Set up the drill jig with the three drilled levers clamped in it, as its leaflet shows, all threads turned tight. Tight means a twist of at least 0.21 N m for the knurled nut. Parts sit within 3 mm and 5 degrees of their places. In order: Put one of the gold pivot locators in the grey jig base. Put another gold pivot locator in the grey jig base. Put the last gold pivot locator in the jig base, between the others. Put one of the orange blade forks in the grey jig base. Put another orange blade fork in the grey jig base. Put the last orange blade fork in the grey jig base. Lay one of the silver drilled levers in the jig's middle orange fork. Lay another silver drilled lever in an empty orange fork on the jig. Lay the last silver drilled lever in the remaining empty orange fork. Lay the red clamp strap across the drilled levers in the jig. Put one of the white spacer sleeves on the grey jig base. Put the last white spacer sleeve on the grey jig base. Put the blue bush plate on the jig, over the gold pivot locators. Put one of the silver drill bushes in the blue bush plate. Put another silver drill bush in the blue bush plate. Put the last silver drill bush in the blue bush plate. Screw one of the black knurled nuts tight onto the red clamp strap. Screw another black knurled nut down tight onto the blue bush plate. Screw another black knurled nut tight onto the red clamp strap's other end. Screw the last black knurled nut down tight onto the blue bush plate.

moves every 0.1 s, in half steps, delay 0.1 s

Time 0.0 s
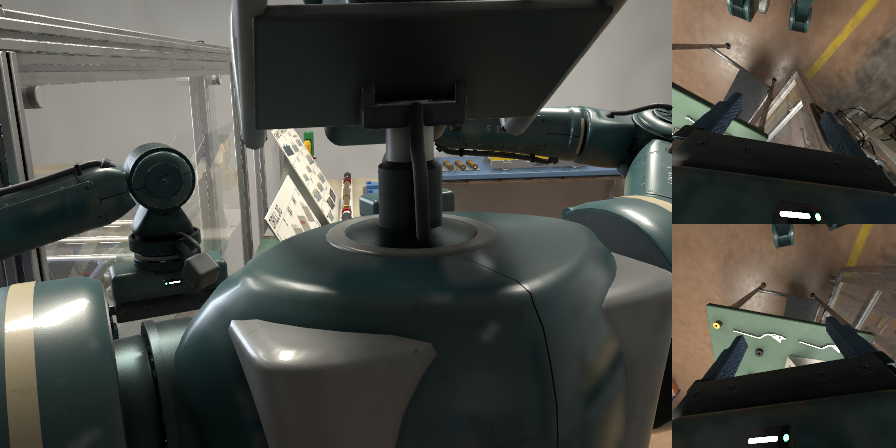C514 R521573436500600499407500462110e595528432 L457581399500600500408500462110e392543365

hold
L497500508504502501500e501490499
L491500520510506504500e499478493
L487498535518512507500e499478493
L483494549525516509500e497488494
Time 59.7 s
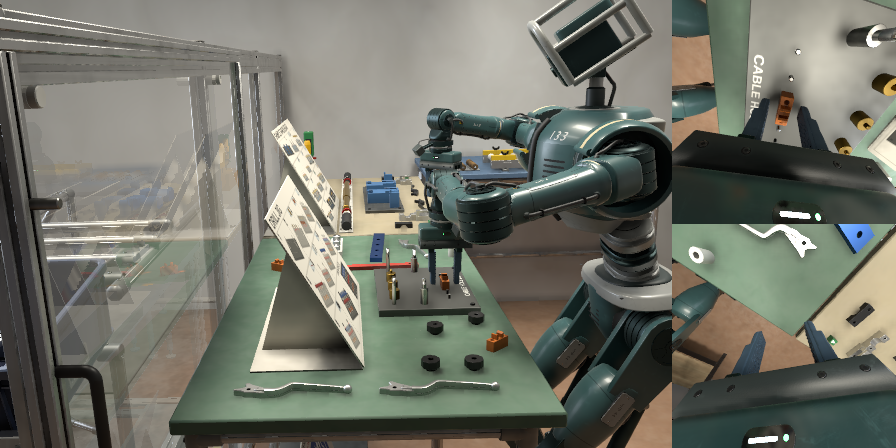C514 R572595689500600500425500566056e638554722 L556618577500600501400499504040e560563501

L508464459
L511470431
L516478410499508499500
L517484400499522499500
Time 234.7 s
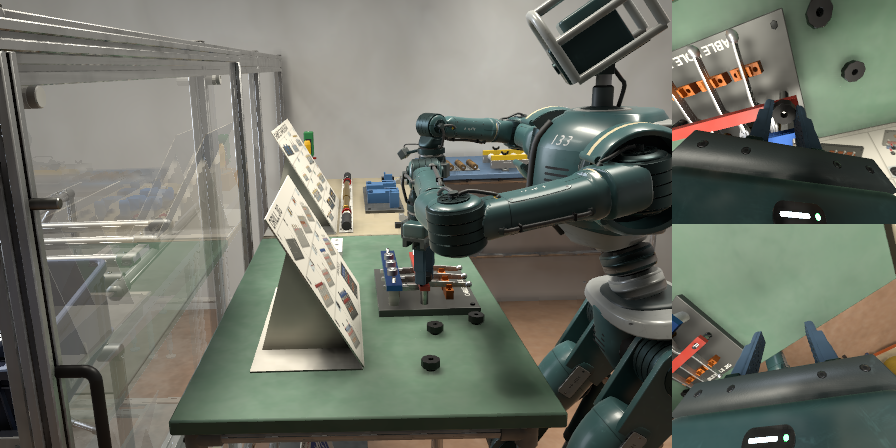C514 R560595651501600500544500590057e626550684 L542609554500600501440501420029e544561477

L501500499497618500500
L501500499497618500500
L501500499499618501500
L501500499499616501500
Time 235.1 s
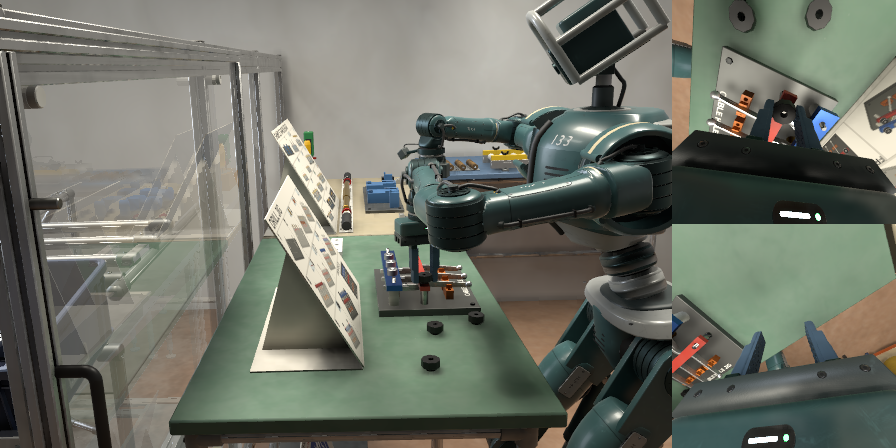C514 R560595651501600500544500590057e626550684 L542609554500600501400500492029e544558477

L501500499499616501500
L501500499499616501500
L501500499499598501500e499488501
L501500499499578501500
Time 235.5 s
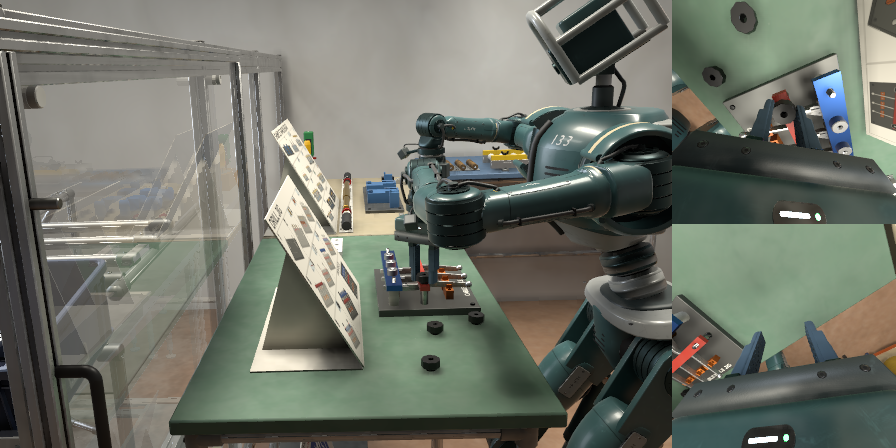C514 R560595651501600500544500590057e626550684 L542609554501600501428500569029e544558477

L501500499500566503500
L501500499500560503500
L501500499500558503500
L501500499500558503500
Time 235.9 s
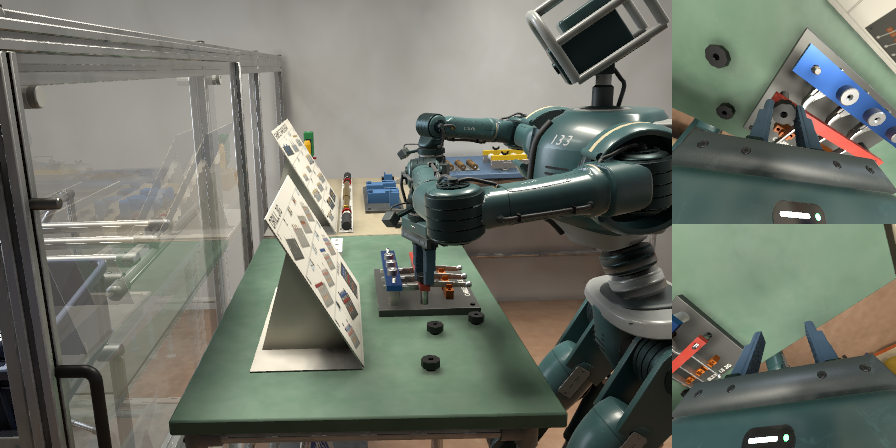C514 R560595651501600500544500590057e626550684 L542609554500600500470500596029e543556478

L503500500500558503500
L503500500500558500500
L500500500500500500500
hold
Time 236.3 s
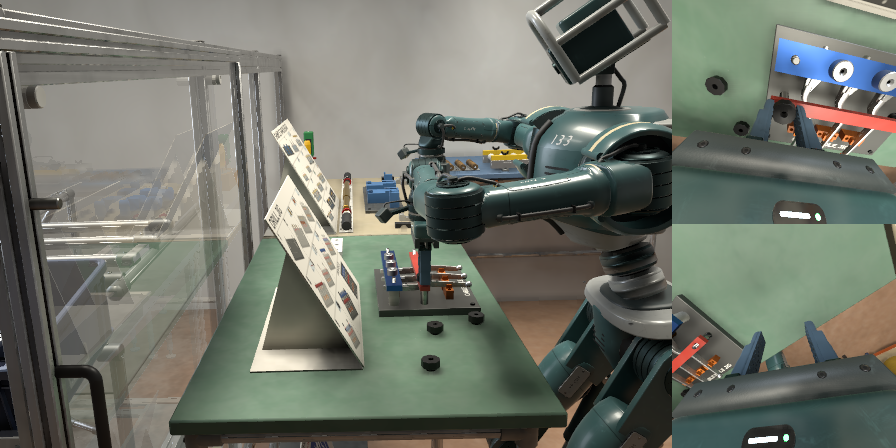C514 R560595651501600500544500590057e626550684 L542609554499600500510500599028e543556478

hold
hold
hold
L500500500500500500500
L500500500500510500500
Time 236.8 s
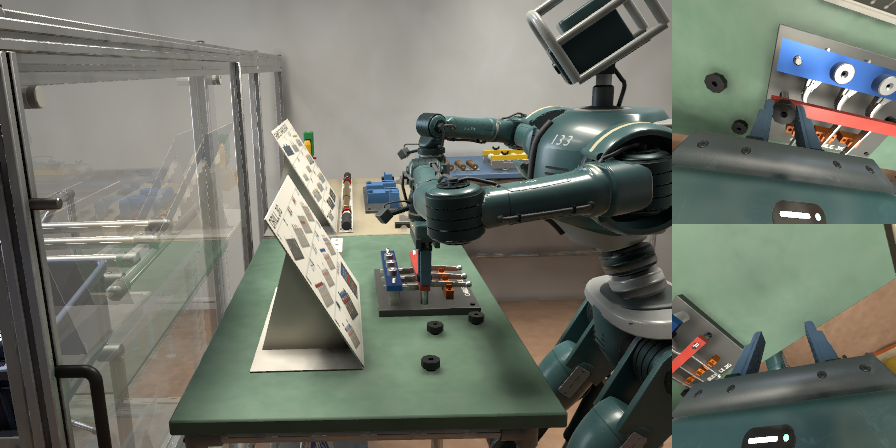C514 R560595651501600500544500590057e626550684 L542609554499600500502500600028e543556478

L500500500500522500500
L500500500500528500500
L500500500500526500500
hold
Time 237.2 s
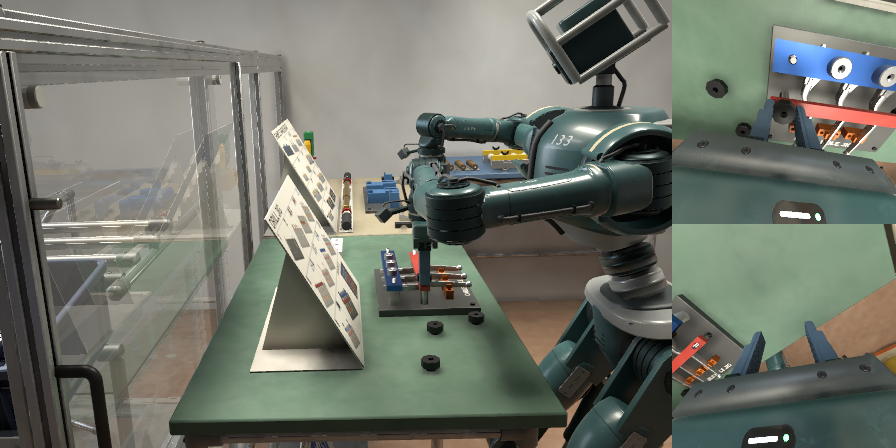C514 R560595651500600500544500590057e626550684 L542609554499600500512500599028e543556478

L500500500500508500500
hold
hold
L500500500500504500525
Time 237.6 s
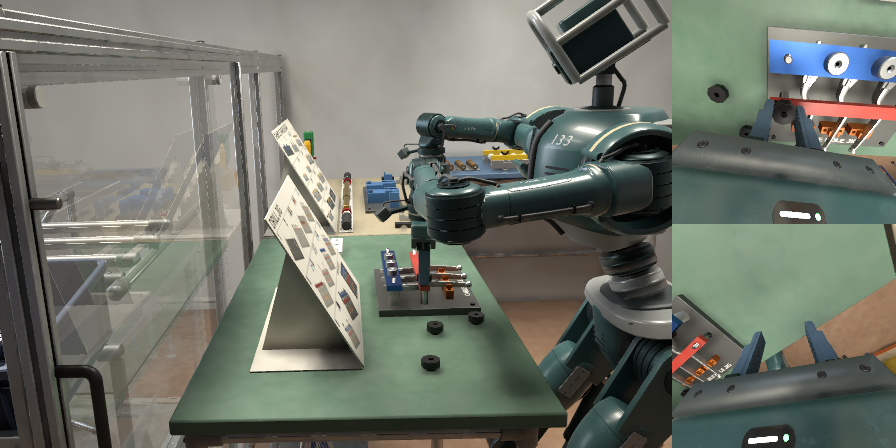C514 R560595651500600500544500590057e626550684 L542609554499600500518500598028e543556478

hold
hold
hold
hold
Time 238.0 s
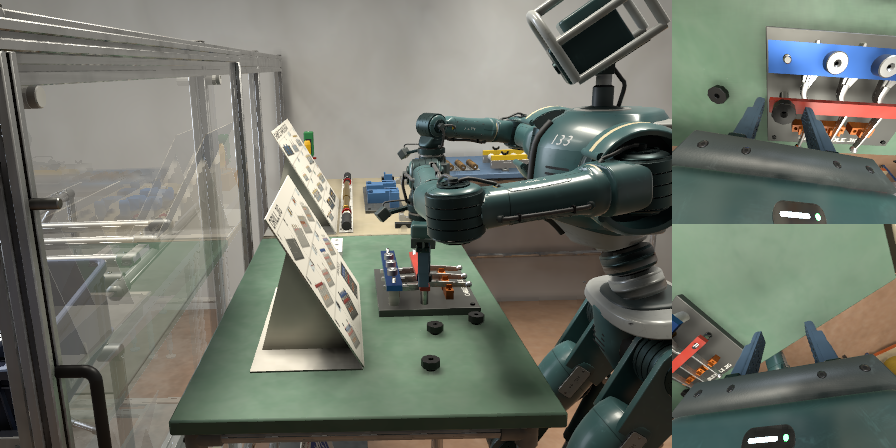C514 R560595651501600500544500590057e626550684 L542609554499600500519500598053e543556478

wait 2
L500498500
hold
L500496500
L500492500500494500500
L500484500500484500500
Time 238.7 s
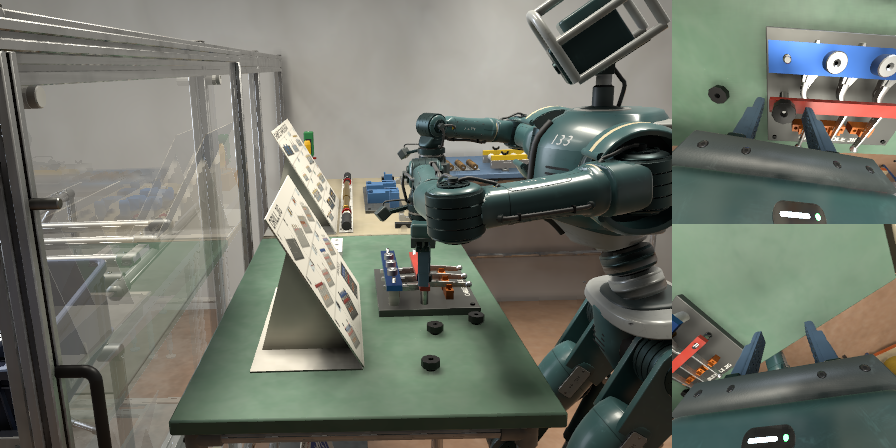C514 R560595651501600500544500590057e626550684 L542609554499600500520500598053e543556478

L500472492500472500500
L498460480500462500500
L497458459500454500500
L494462433499452499500
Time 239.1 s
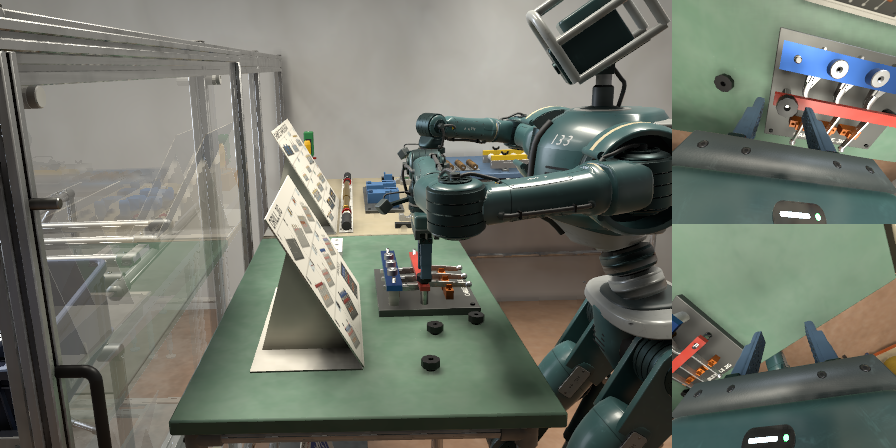C514 R560595651501600500544500590057e626550684 L542603552499600500501500600053e544553476

L492472414499452499500e526480417
L492480402500452500500
L492490397500452500500
L491496395499452499500
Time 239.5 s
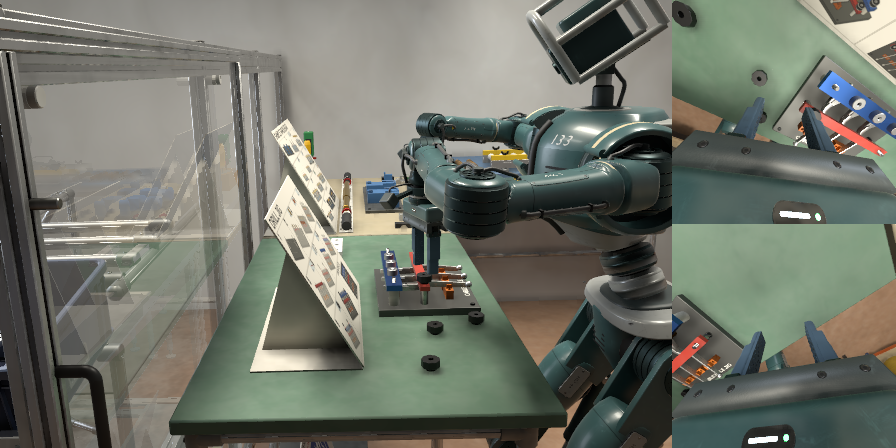C514 R560595651501600500544500590057e626550684 L540597535500600500467500594053e549550460

L491504395499452499500
L491510395499454499500
L492516397500454500500
L491522401500452500500
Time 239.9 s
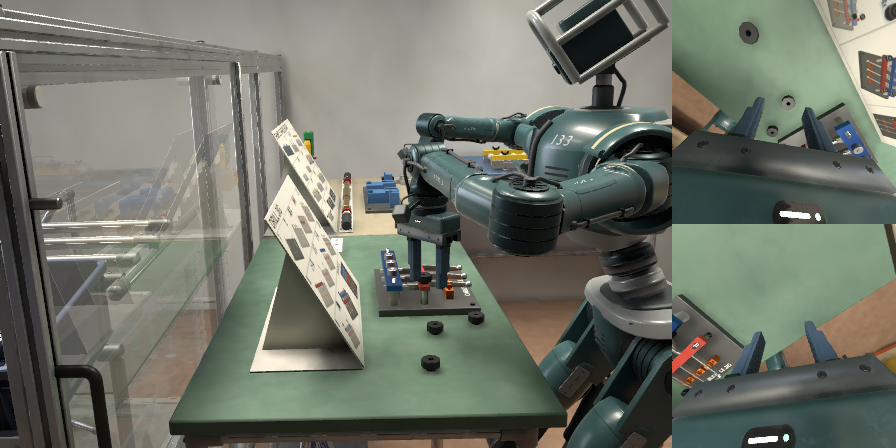C514 R560595651500600500544500590057e626550684 L538597513500600500436500577053e561551441

L492528411499452499500
L493534426499452499500e553506460
L495536443499452501500e543500470
L496538462499452501500e530504479
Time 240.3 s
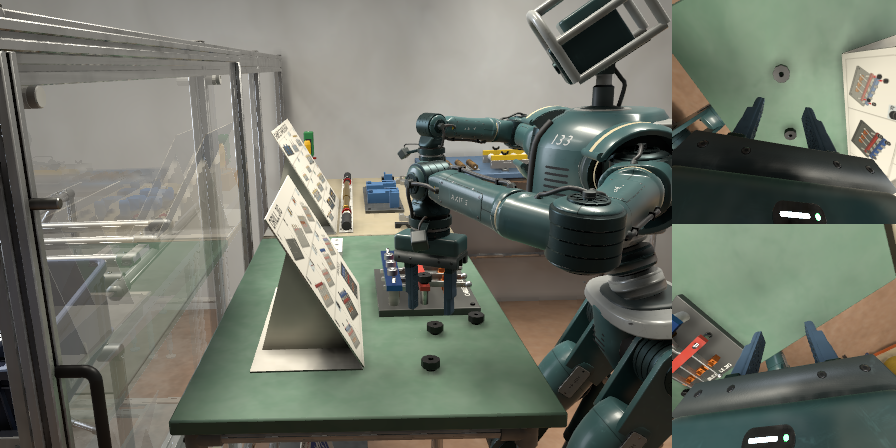C514 R560595651500600500544500590057e626550684 L536603494501600500414500550053e575553429

L498534477500460500500
L497528489500474500500
L499520496500488500500
L500512500
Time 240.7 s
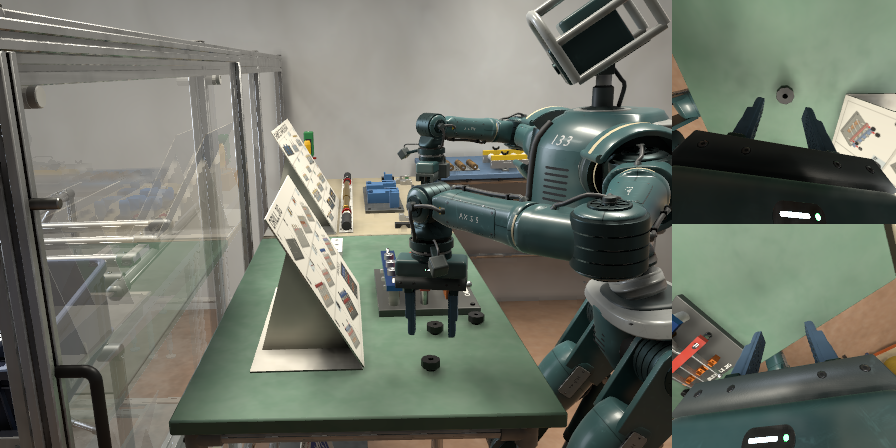C514 R560595651500600500544500590057e626550684 L536610488500600500403500524053e579554426

L500506500
hold
hold
hold
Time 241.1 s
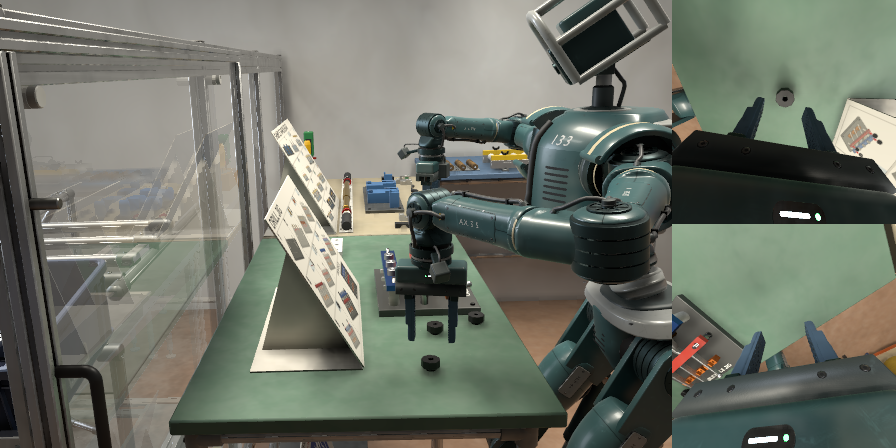C514 R560595651500600500544500590057e626550684 L536612488500600500403500523053e579555426

L500508500500498500500
L499520501
L499536501500496500500
L499546501
L499542499
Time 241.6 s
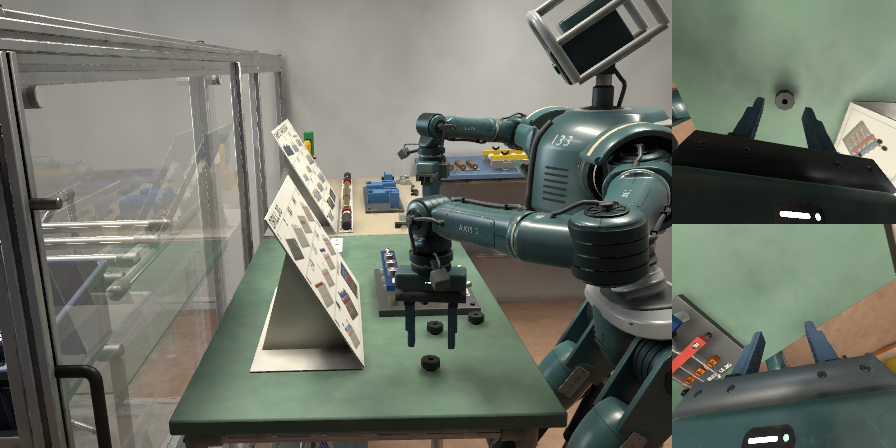C514 R560595651501600500544500590057e626550684 L536616489500600500402500521053e579556426

L500532500500498500500
L500518500
L500510500
hold
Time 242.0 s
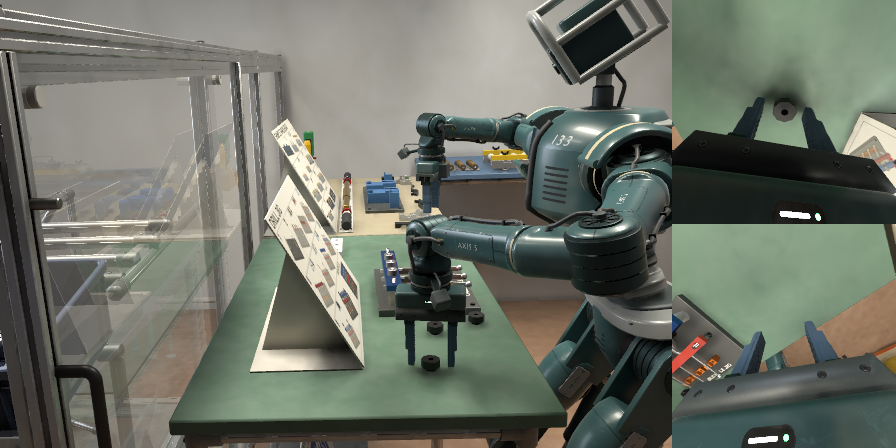C514 R560595651501600500544500590057e626550685 L535623489501600500402500520053e579559427

hold
hold
L500500500500500500460
L500500500500500500460
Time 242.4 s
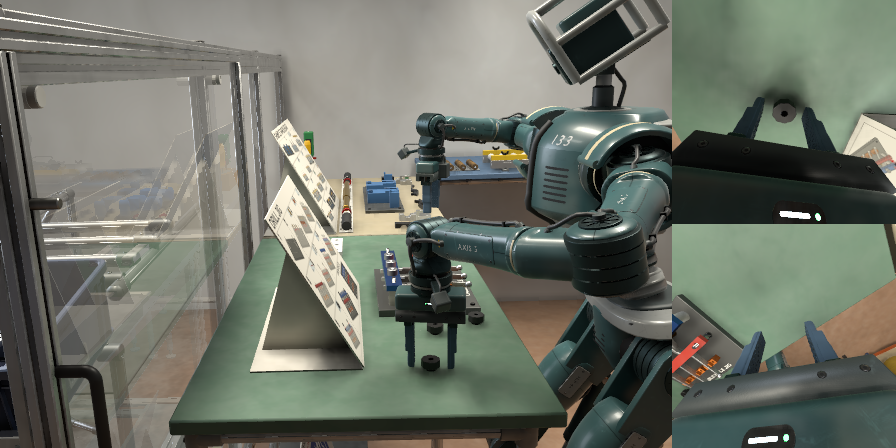C514 R560595651501600500544500590057e626550684 L535623489500600500402500520053e579559427

L500500500500500500460
L500500500500500500460
hold
hold
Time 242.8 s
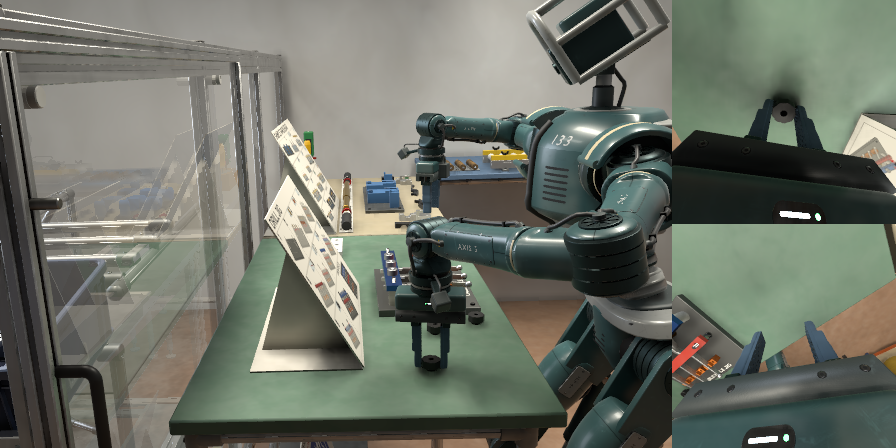C514 R560595651501600500544500590057e626550684 L535623489500600500402500520030e579559427

L499494501500492500500
L499486501500480500500
L498472507500470500500
L498460516500466500500
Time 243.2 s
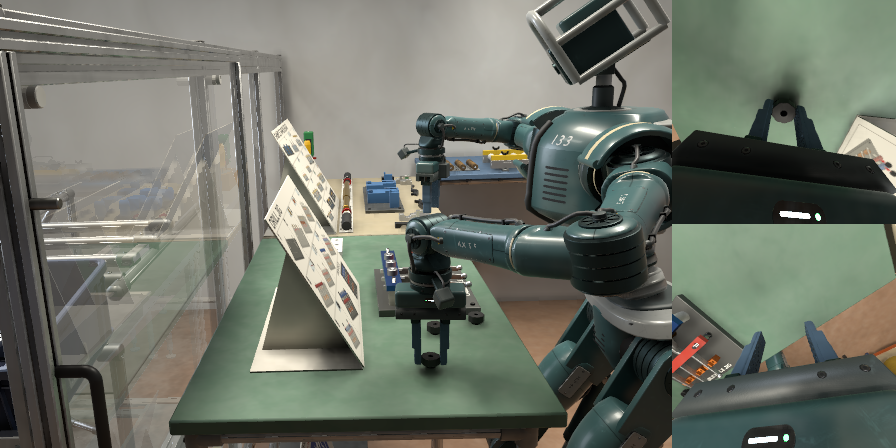C514 R560595651501600500544500590057e626550684 L535621489500600500401500510030e579559427

L495450535500464500500
L492446558500464500500
L489448578500464500500
L487454590499466499500e427486562
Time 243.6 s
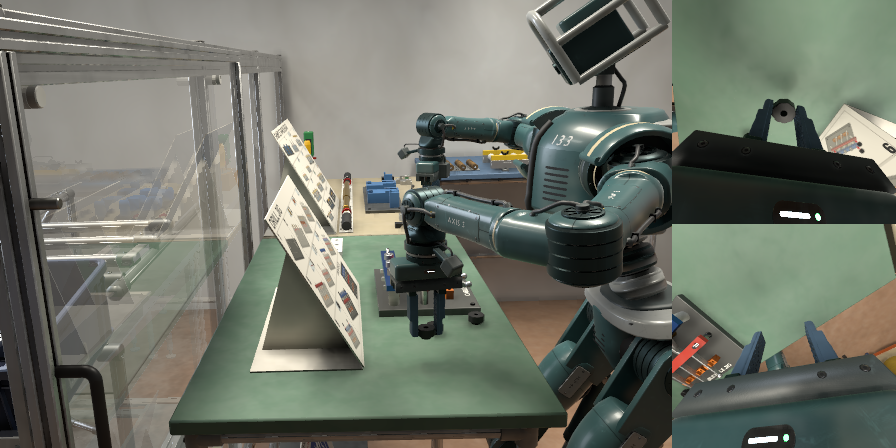C514 R560595651501600500544500590057e626550685 L534611498500600501401500484030e573557430

L485460597500466500500e426484571
L485466600500464500500e432486574
L485472600501464501500
L485476600500466500500
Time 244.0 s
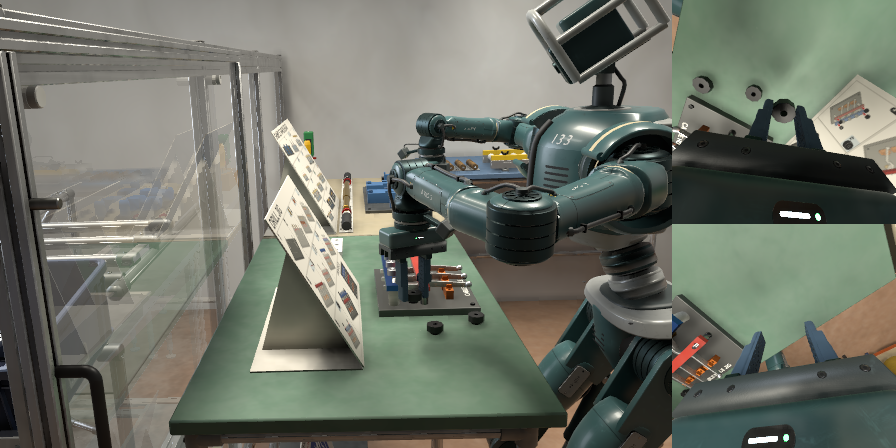C514 R560595651501600500544500590057e626550684 L531603518501600500408501460030e558554445

L487482602500466500500
L487484602501464501500
L487488593501464501500
L487494582501466501500
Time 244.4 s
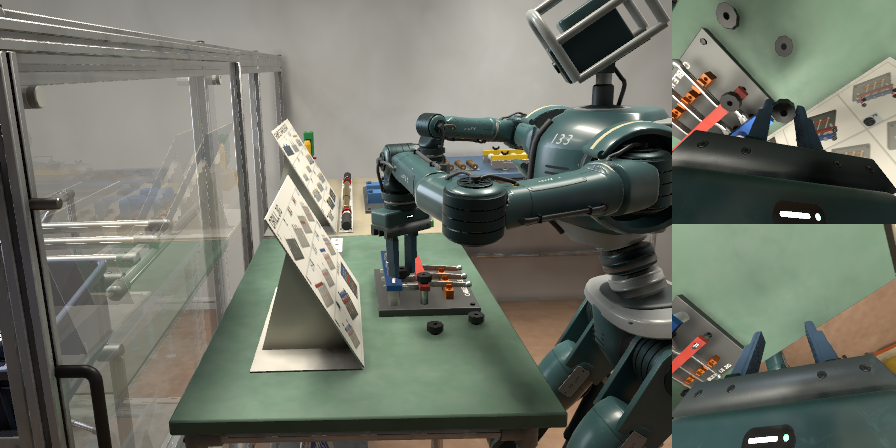C514 R560595651501600500544500590057e626550684 L529599539500600500422500438030e547553464

L490500568501466501500e482492565
L492506555501464501500
L494512537500468500500
L497518517500476500500
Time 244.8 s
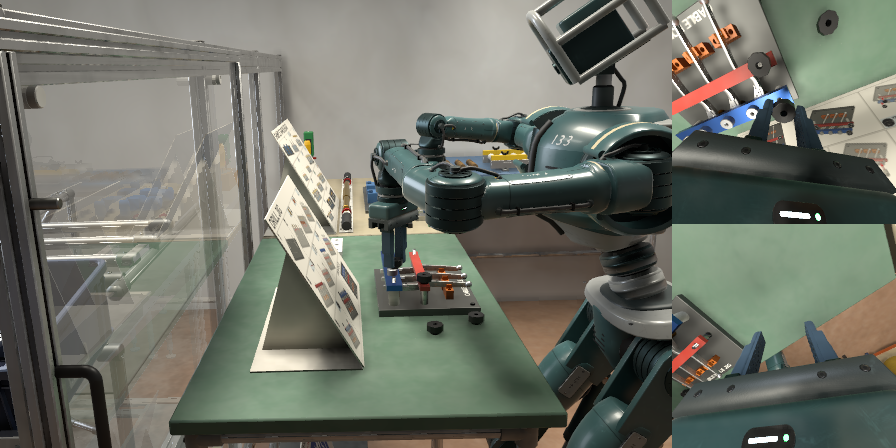C514 R560595651501600500544500590057e626550684 L527599553500600500440500420030e543552478

L500518503500486500500
L500512500
L500506500
hold
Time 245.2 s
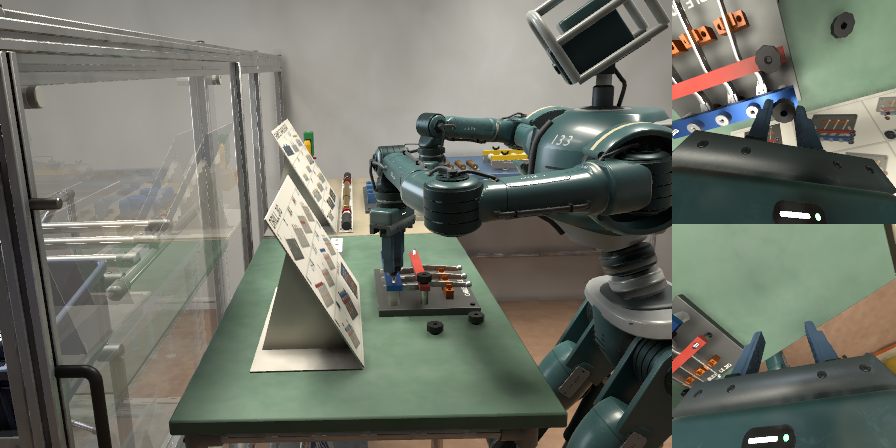C514 R560595651500600500544500590057e626550684 L527602554500600500447500415030e543553480

hold
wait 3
L500504500
L500506500501500501500
L499510499
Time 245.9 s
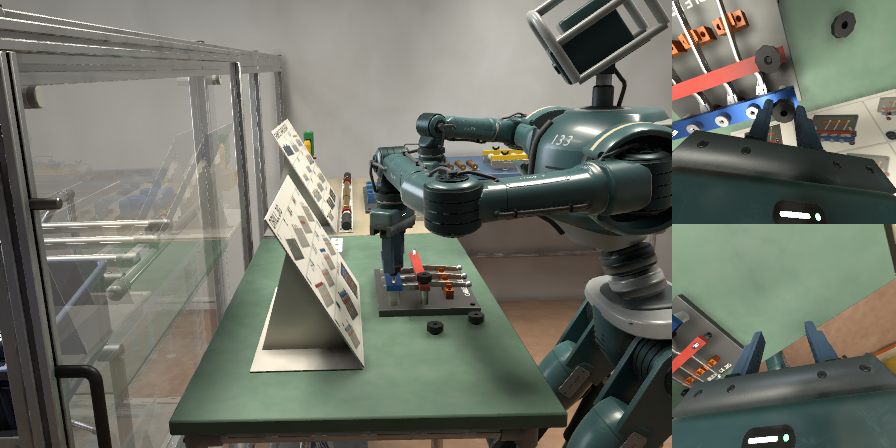C514 R560595651501600500544500590057e626550684 L527603554500600500447500415030e543554480

L499510499
L500512500
L500510500
L500500500
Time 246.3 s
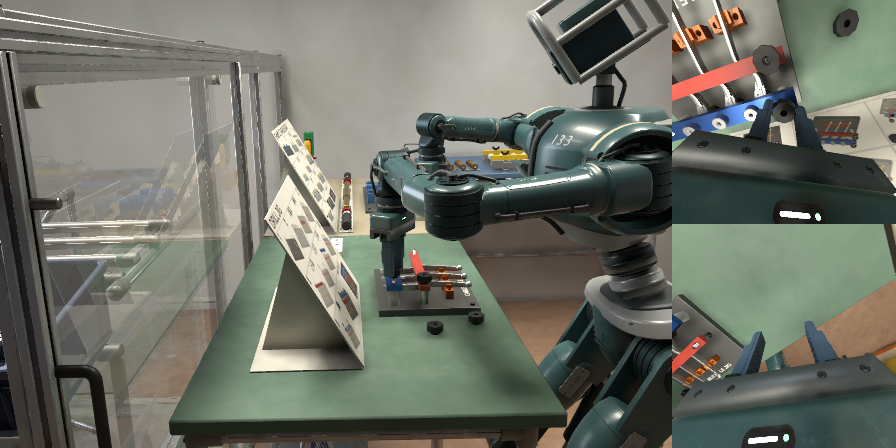C514 R560595651500600500544500590057e626550684 L527604554499600501447500415030e543555479

hold
hold
hold
hold
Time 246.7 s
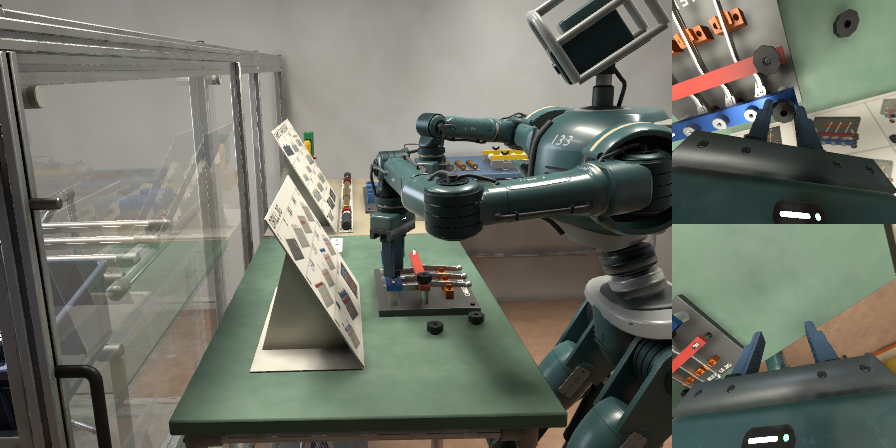C514 R560595651501600500544500590057e626550684 L527604554500600501447501415030e543555479

hold
L500496500
L500492500
L501492501
L501494501
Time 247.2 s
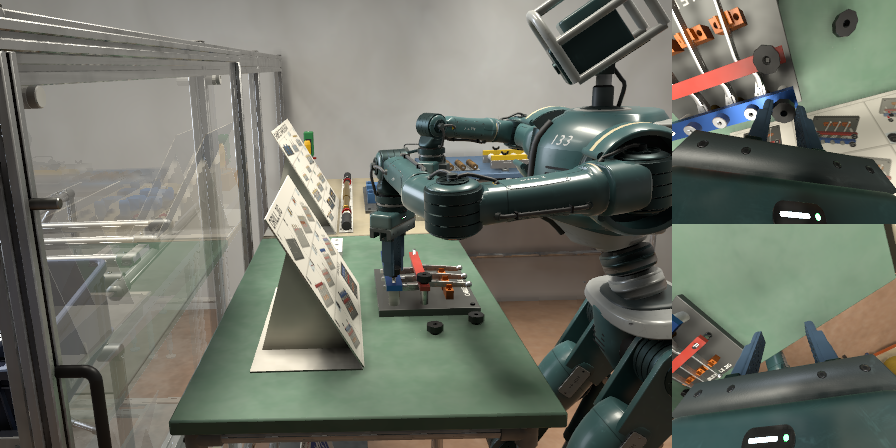C514 R560595651501600500544500590057e626550684 L527604554500600501447500415030e543554479

hold
hold
hold
L500502500
hold
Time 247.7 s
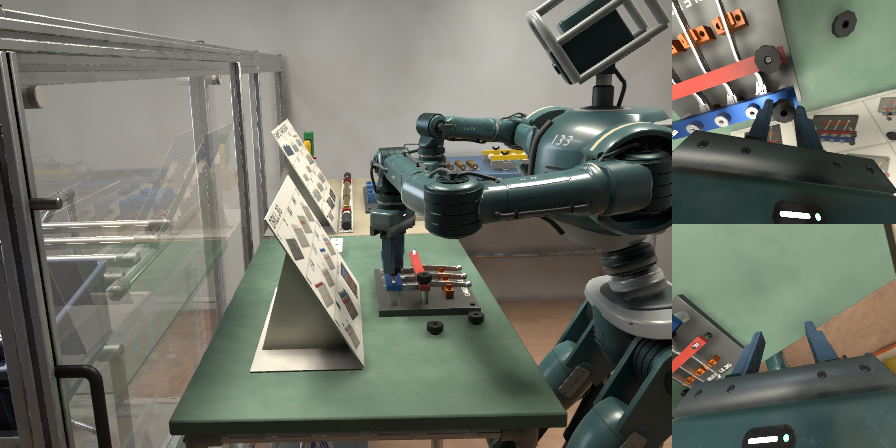C514 R560595651501600500544500590057e626550684 L527603554500600501447500415030e543554480

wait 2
L500502500
L500504500499500499500
L500508500
L500510500
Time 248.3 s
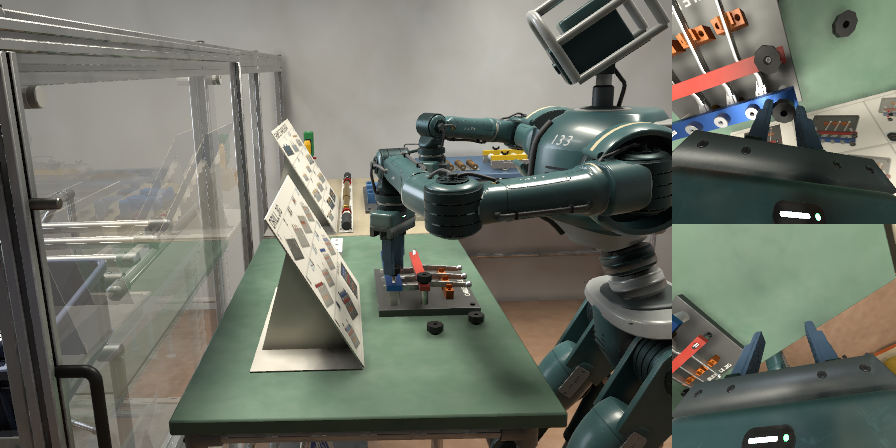C514 R560595651501600500544500590057e626550684 L527604554500600501447500415030e543554480

L500510500
L499510499
L499508499
L499506499
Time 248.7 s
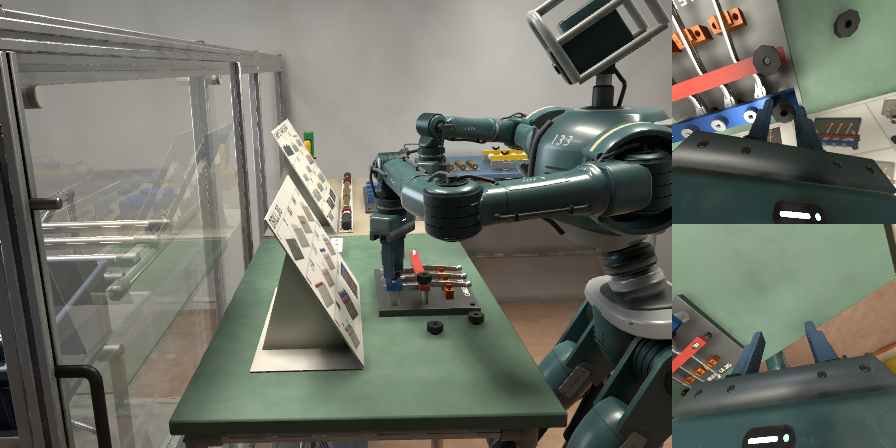C514 R560595651500600500544500590057e626550684 L527606554500600500447500415030e543555480

L499504499
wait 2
L499504499500528500500
L499504499500558500500
L499504499500586500500
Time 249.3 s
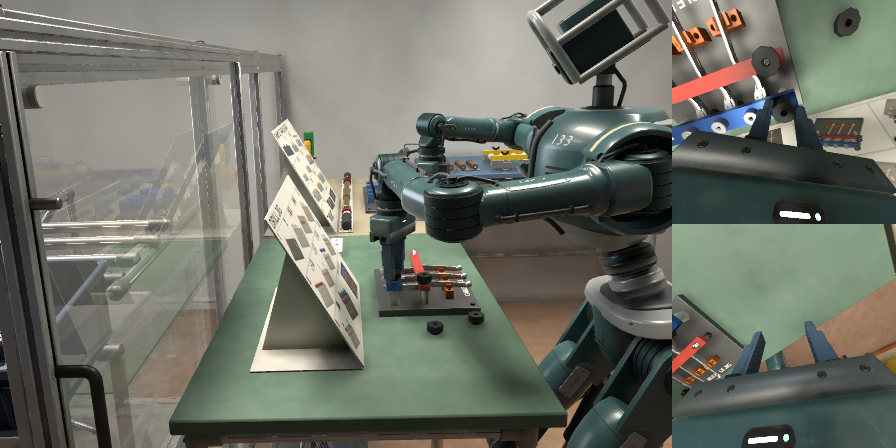C514 R560595651500600500544500590057e626550684 L527606554501600501441501419030e543556480

L499504499500604500500
L499504499500612500500e500492497
L499504499501614501500
L500504500501614501500
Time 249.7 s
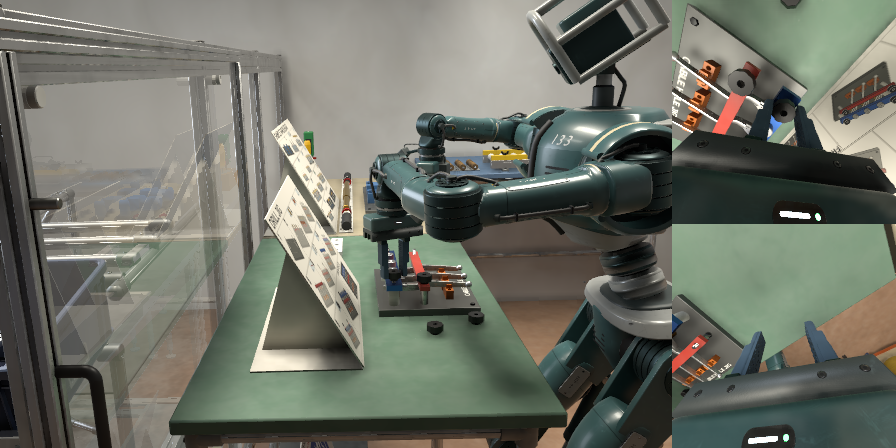C514 R560595651500600500544500590057e626550684 L527606554500600500403500475030e543555480

L500504500500616500500
L500504500500616500500
L500504500503614500500e500494497
L500504500503614500500
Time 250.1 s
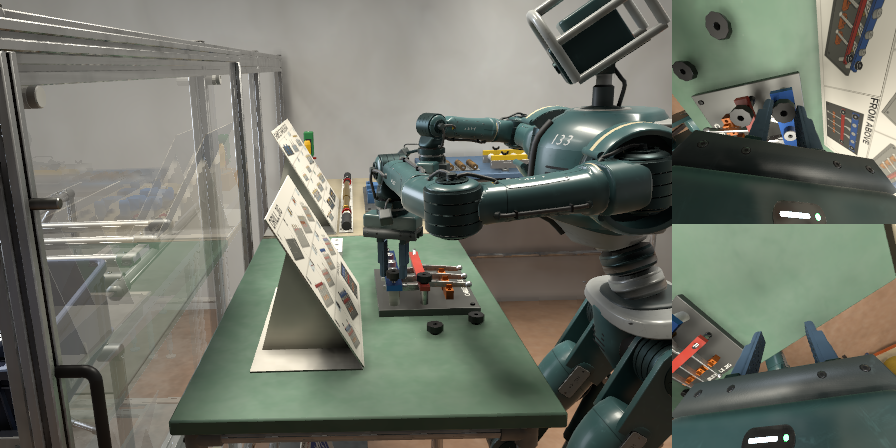C514 R560595651500600500544500590057e626550684 L527606554500600500416500554030e543555480

L500504500503614500500
L500504500501614501500
L501504501503616500500
L503504500501616499500e500494497
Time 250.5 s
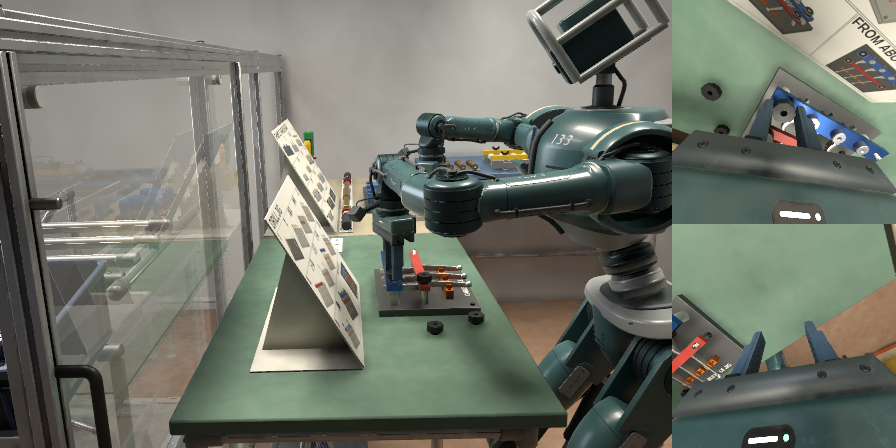C514 R560595651500600500544500590057e626550684 L527606554500600500481500598030e543554480

L501504499501614499500
L501506499501614499500
L501504499501612499500
L501504499501594499500
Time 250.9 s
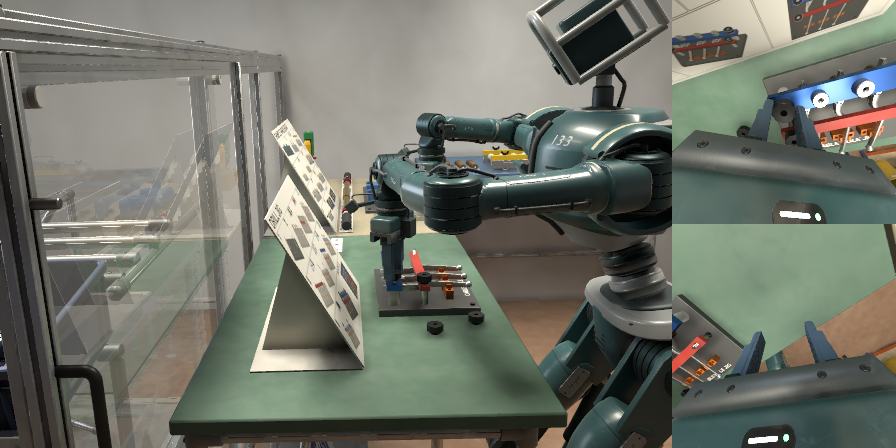C514 R560595651500600500544500590057e626550684 L527606554500600500559500581030e543553480

L501504499501572499500
L501504499501540499500
L501504499501516499500
hold
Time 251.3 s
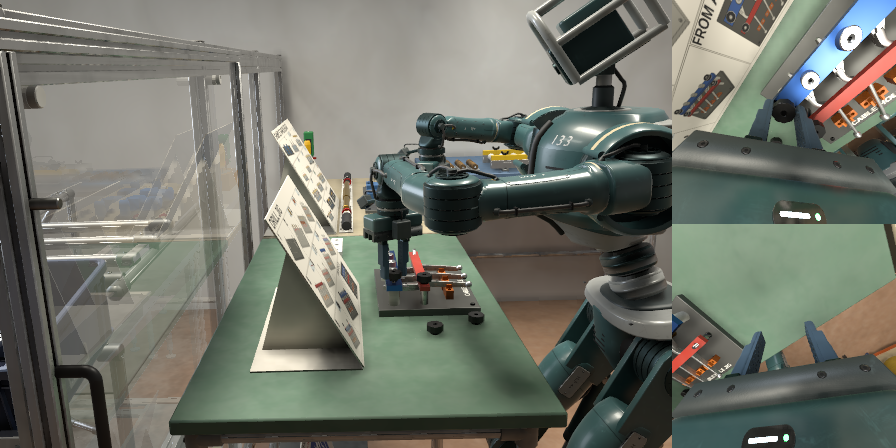C514 R560595651500600500544500590057e626550684 L527606554500600500591500540030e543553480

hold
L500500500500500500500
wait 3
L500500500500500500510
L500500500500500500509
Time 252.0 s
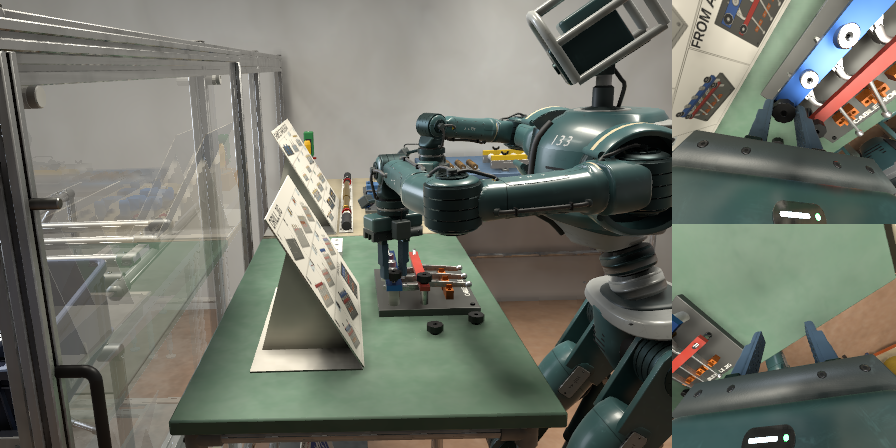C514 R560595651501600500544500590057e626550685 L527606554500600500592500539030e543553480

hold
hold
L500500500500498500500
L501502499501476499500
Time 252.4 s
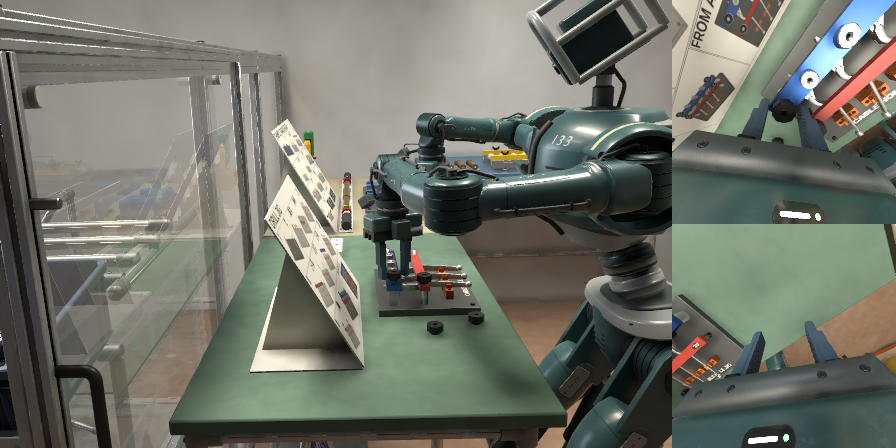C514 R560595651500600500544500590057e626550685 L527606554500600500592500539040e543553480

L501504499501446499500
L501504499501414499500
L500502500500392500500
L500500500500382500500e500500500
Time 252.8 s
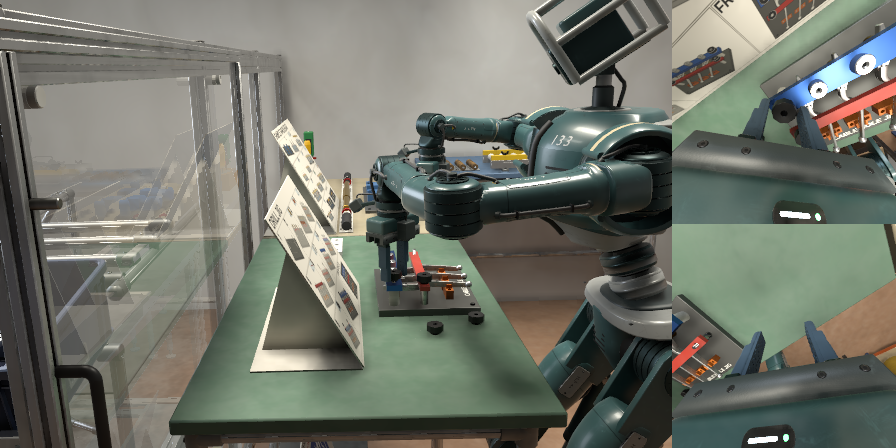C514 R560595651501600500544500590057e626550685 L527607554500600501565499576039e543554479

L500500500500378500500
L500500500500378500500
L500500500500378500500
L500500500500378500500e500500500
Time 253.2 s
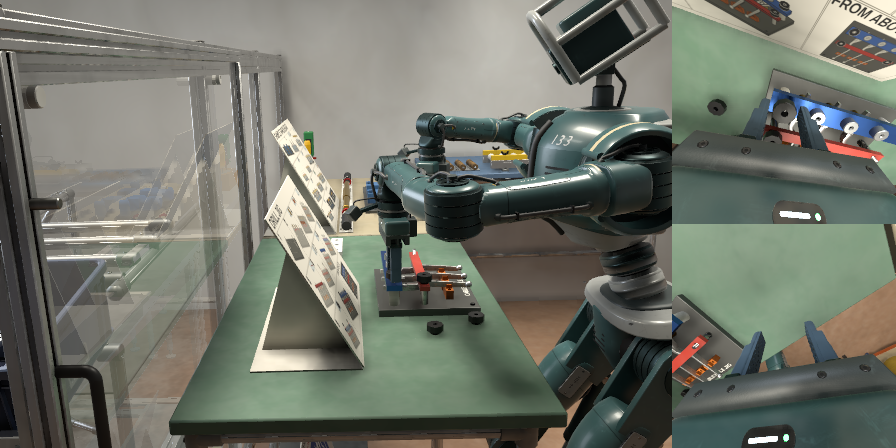C514 R560595651501600500544500590057e626550684 L527607554500600501484498599039e543555479

L500500500500378500500
L499500499500380500500
L499500499500380500500
L500500500500378500500e500500500
